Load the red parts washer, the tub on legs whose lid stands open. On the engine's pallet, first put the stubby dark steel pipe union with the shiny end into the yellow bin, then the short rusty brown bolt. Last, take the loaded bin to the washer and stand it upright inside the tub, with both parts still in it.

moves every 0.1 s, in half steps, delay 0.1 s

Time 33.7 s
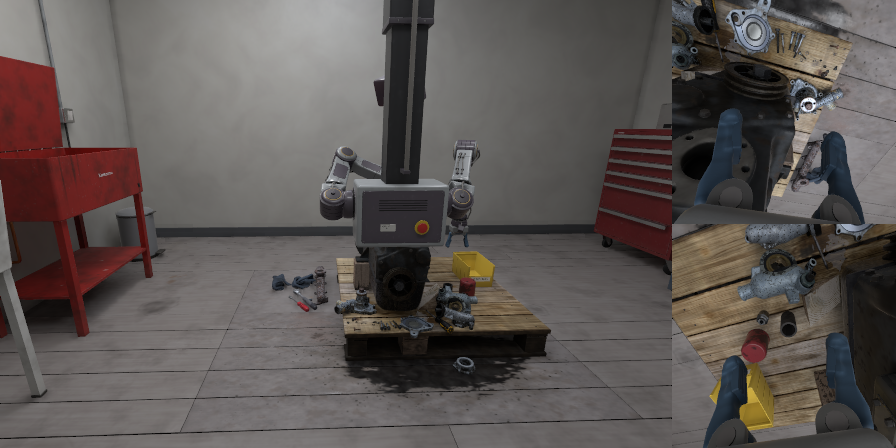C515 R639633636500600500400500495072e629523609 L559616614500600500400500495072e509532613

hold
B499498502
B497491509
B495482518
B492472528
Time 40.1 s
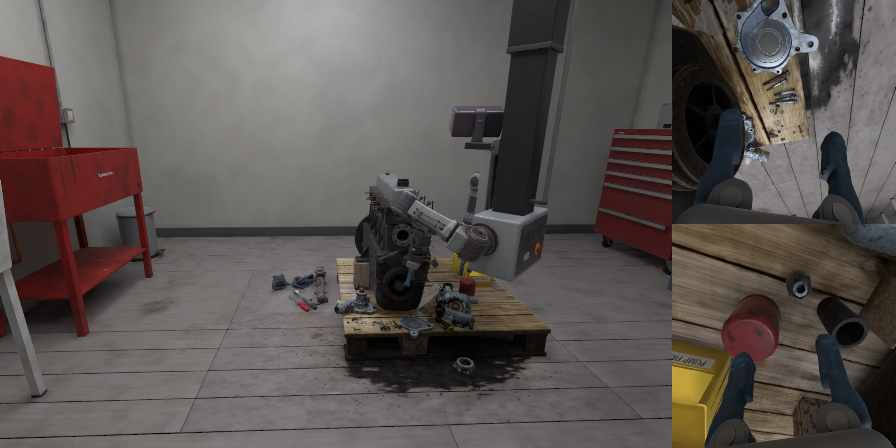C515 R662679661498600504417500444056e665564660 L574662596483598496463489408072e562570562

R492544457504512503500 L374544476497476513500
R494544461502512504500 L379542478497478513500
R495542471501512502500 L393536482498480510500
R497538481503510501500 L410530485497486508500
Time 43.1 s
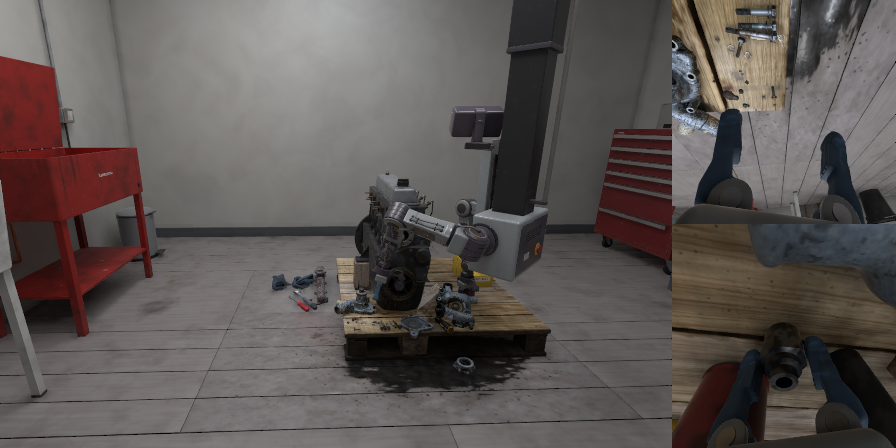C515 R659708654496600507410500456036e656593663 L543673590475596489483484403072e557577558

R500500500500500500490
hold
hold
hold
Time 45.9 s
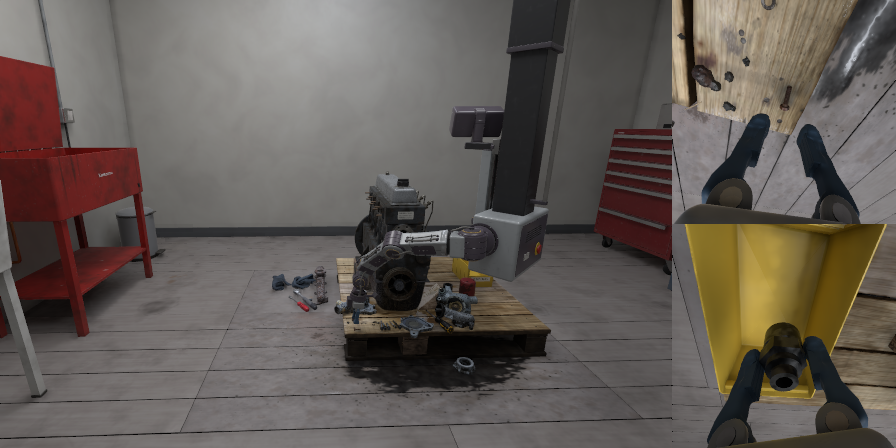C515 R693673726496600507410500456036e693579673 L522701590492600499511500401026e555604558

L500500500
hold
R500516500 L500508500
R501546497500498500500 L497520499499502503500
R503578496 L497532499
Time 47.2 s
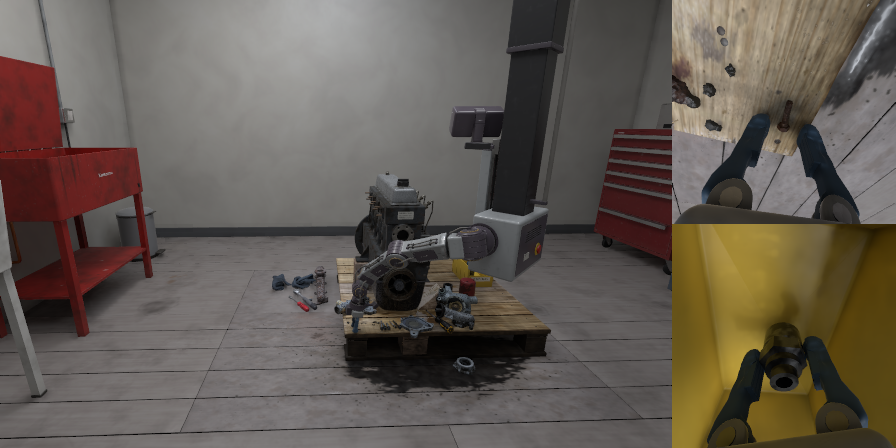C515 R694703726496600507410500456036e694610673 L522712590491600499510500400026e561616562

hold
hold
hold
hold
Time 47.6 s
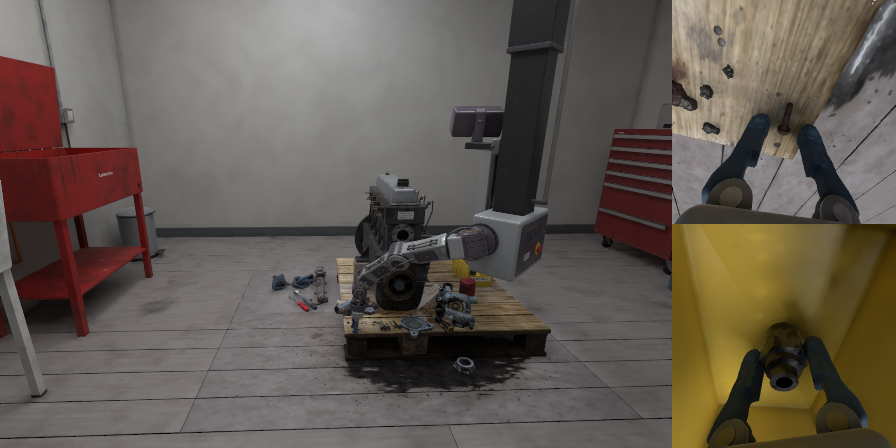C515 R694707725496600507410500456036e694613672 L521712590491600499510500400026e561616562

R499498503500498500500
hold
R501500502500500500516 L498506501501500502490
L498506501501500502490
L498506501500500500490
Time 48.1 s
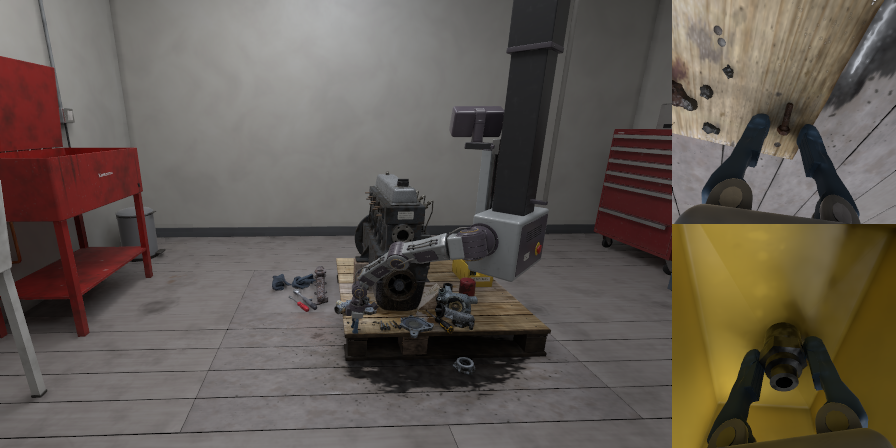C515 R694707725496600507411500455039e694613672 L521712590491600499510500400026e561616562

hold
R499498503 L499506503500502500490
L499506503501500502492
L500506500501500502487
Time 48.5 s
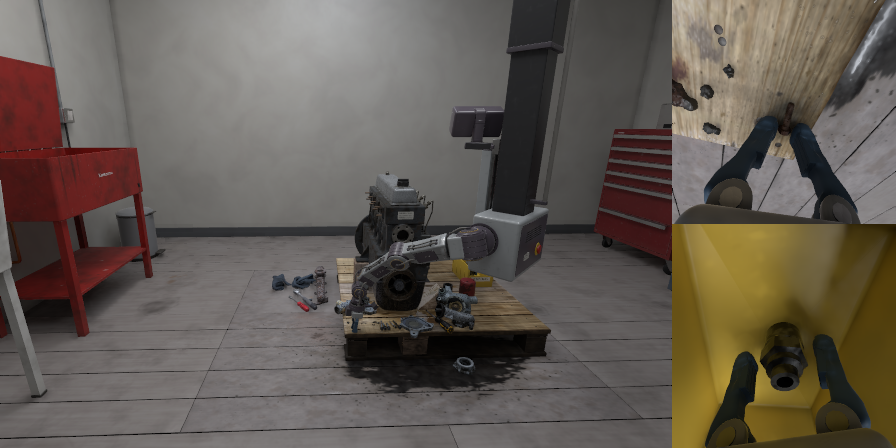C515 R694707726496600507410500456052e694613672 L521712590491600499509500400009e561617562

hold
hold
hold
hold
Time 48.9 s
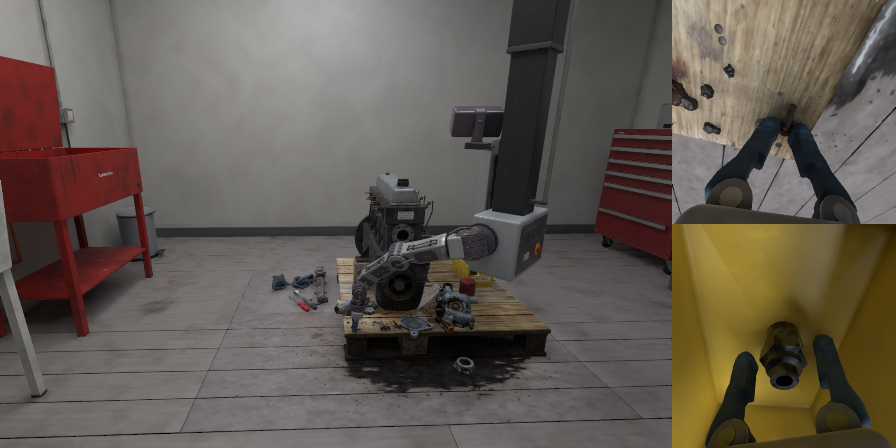C515 R694707726496600507410500456052e694613672 L521712590491600499509500400009e561616562

R500500500
L502504499
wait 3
R500488500 L506478499
R500476500 L516448501499504498500
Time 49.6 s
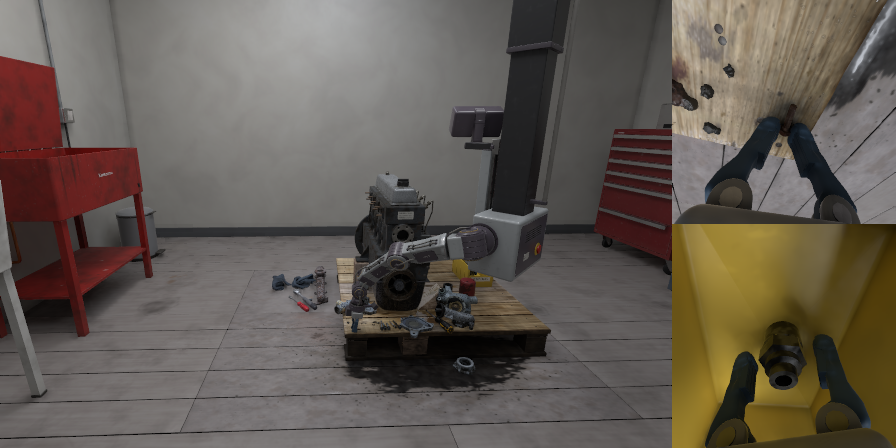C515 R693706726496600507410500455052e694613672 L522711590490600499509500400009e560616561

R500462500 L538414504497516499500
R500454500 L560400508494530496500e465390471
R500444500 L586398511492540497500
R504436500 L603406513491542496500
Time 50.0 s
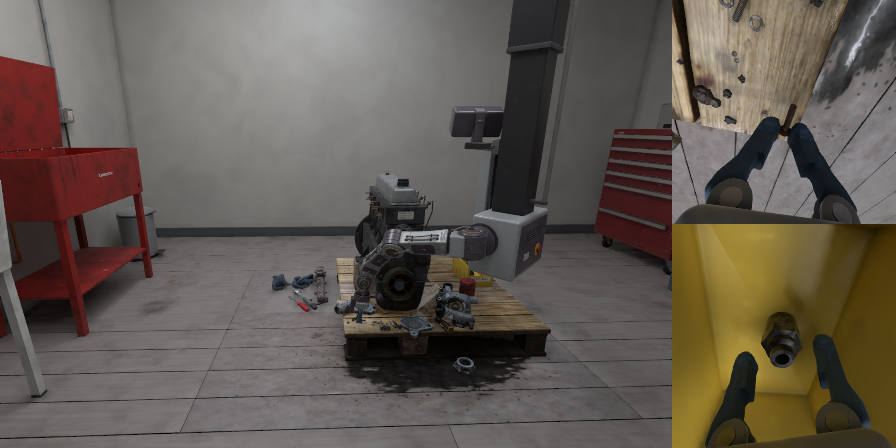C515 R693698726496600508410500455052e693603674 L532695591491600498493498400009e554598557

R504432500499498498500 L614416514492542497500
R506430499 L620424512492540497500
R505432497 L622428511492540497500
R507432496497498499500 L623430510492540497500
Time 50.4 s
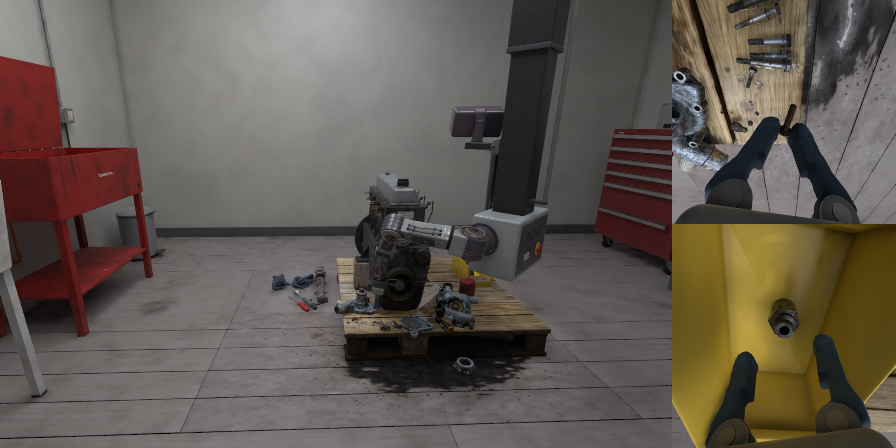C515 R694687726496600508411500455052e693591674 L549684593491600497473495404009e554585556

R509432496 L625434509490542498500
R512432496497496499500 L627436508491542500500
R515432495 L626436506491542500500
R520434495497494499500 L624436503491542500500
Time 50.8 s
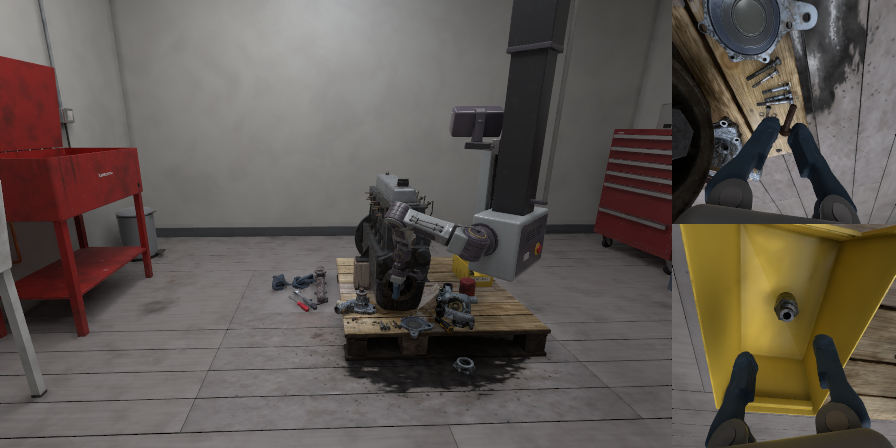C515 R696674725497600507412500453052e694580673 L573671595490599495448490415009e560575562

R525440492497494499500 L625436500491544500500e549454545
R529448490496492497500 L624436498492544502500e556456546
R535460489496492497500 L623436496492542502500
R538470487496492497500 L615438494492540502500
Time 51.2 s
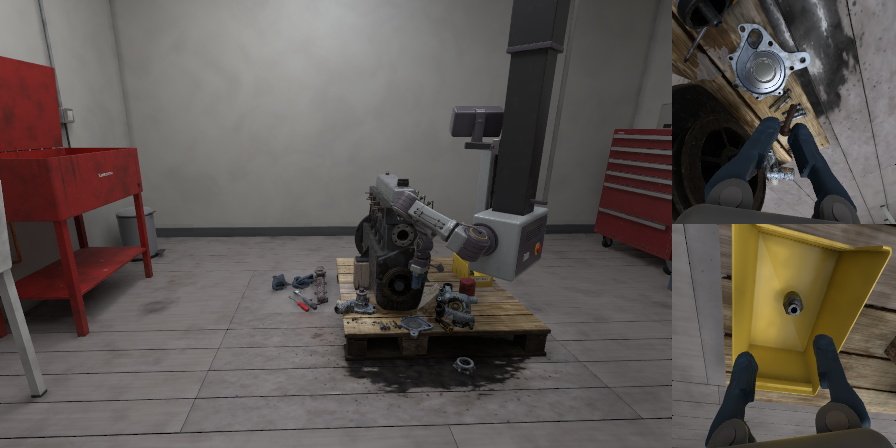C515 R701666723497600505414500450052e696572671 L591662595487599494431487429009e569567570

R540480487496490497500 L604444493492536502500
R538488486496492497500 L586452493494528501500
R524494490496494497500 L557470494496518502500
L528484497
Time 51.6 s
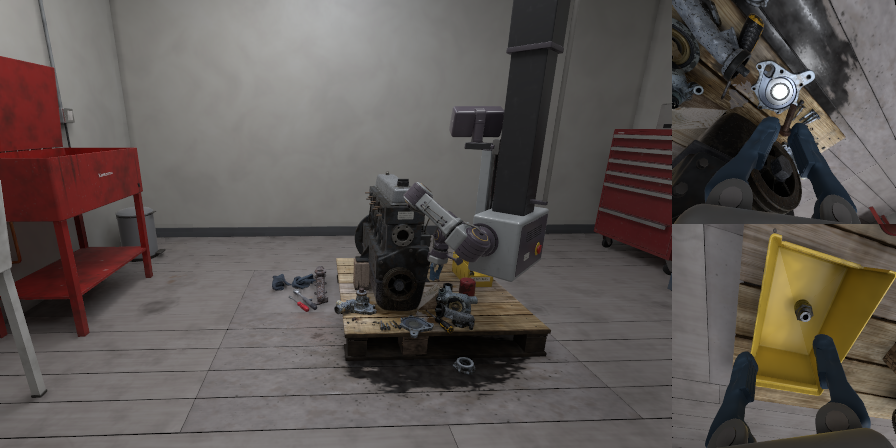C515 R707663721498600503416500445052e698570670 L606653594485599493420484442009e579561575

hold
L500498500
R500500500
hold
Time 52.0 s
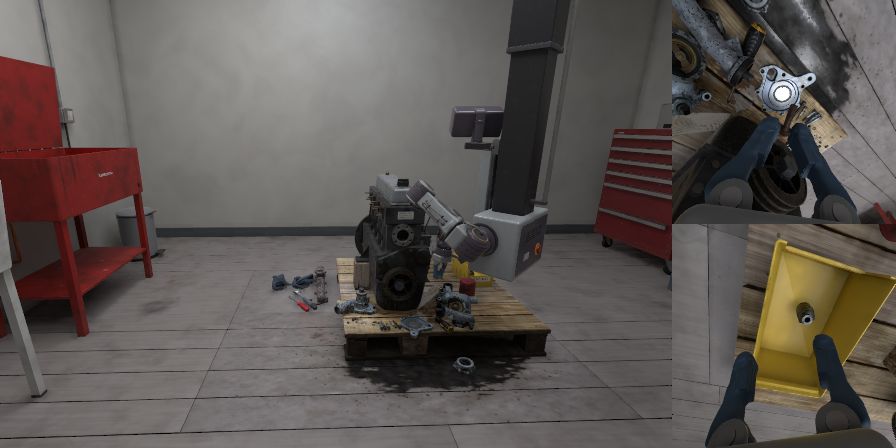C515 R707663721499600503416500445052e698570670 L607653594485599493419483443009e580561575

B500498498
B501491492
B502480483
B503469473
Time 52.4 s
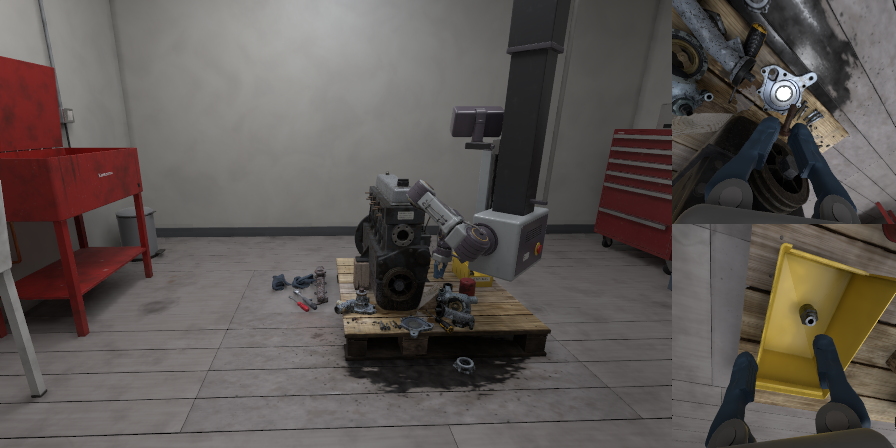C515 R712664722499600502415500447052e703570672 L609653597484599493418483445009e582561580

B503459464
B503451457
B503443451
B503437446
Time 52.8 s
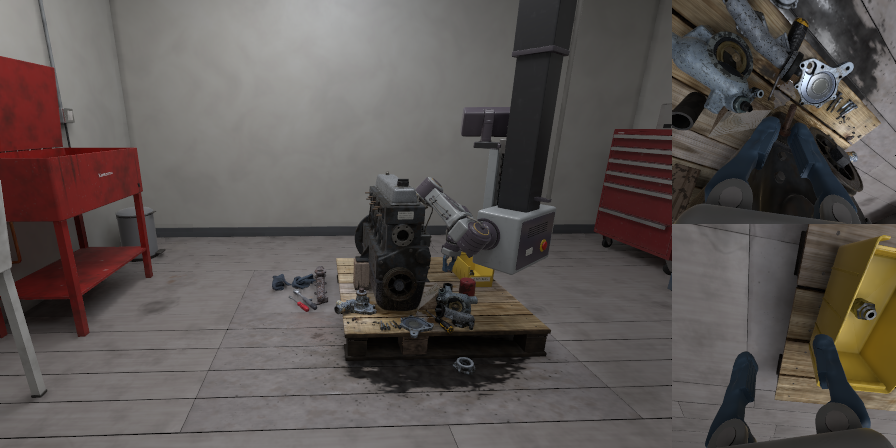C515 R745663730499600503409500458052e729570680 L628653618484599495412483456009e598561604

B503433443
B503431440
B503431439
B503432440
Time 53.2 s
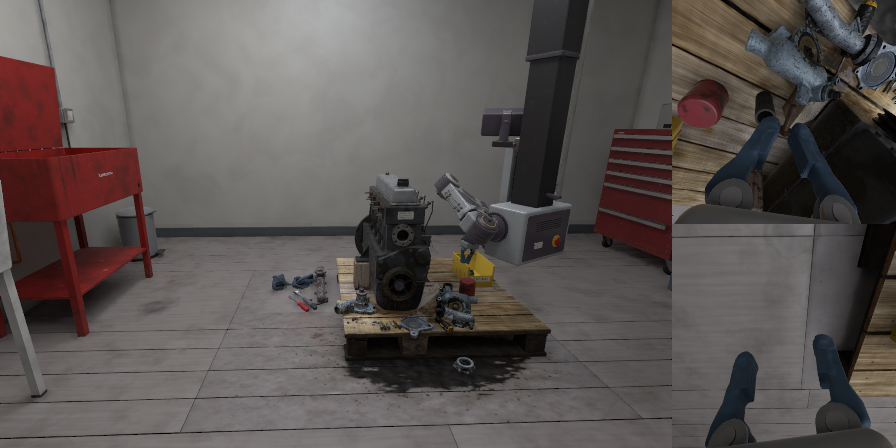C515 R793663734500600503403500474052e768570687 L659653644483599498406483471009e627561634

B503434443
B503438447
B503445452
B503453459
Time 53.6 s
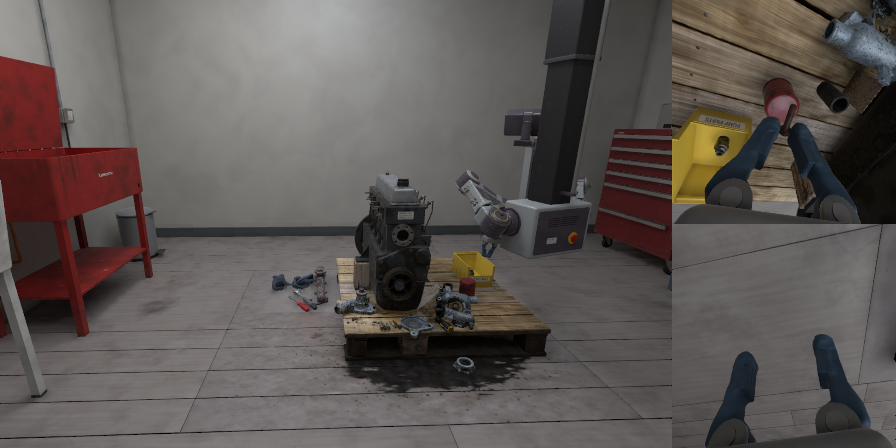C515 R842663729500600503400500491052e805570688 L694653664483599501402483488009e657561657

B502461466
B502471474
B501481483
hold
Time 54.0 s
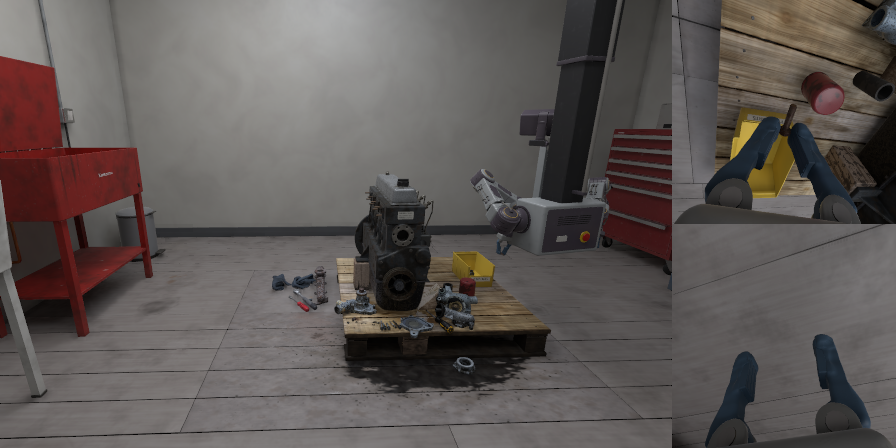C515 R860663724500600503400500498052e823570685 L708653669483599502402483495009e673561667

hold
hold
hold
hold
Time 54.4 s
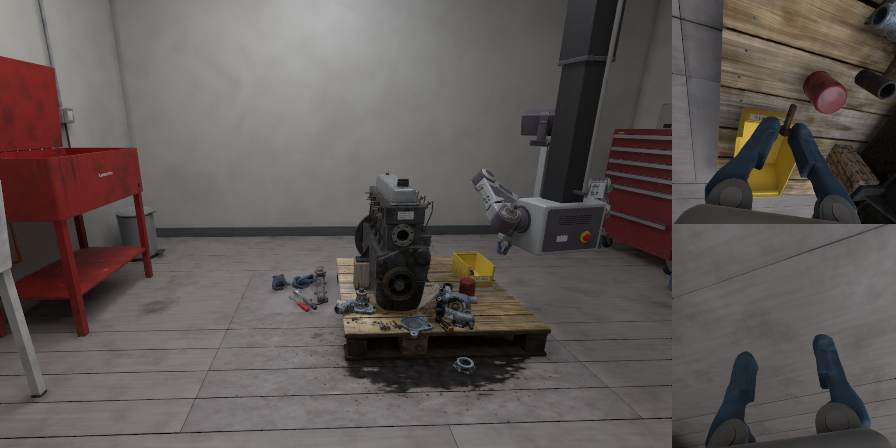C515 R858663724500600503400500498052e823570685 L706653669483599502402483495009e673561667

hold
L496514531501500497500
L485530564504500494500
L477546592504500491500
